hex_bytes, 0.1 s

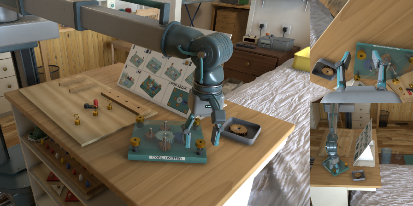R 122 370 539, 0 100 0, -99 0 -14, 60. Base. Camera 430, 1 44 90, 100 -2 0

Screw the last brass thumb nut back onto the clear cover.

8008008007FF7FF686CA9800800800
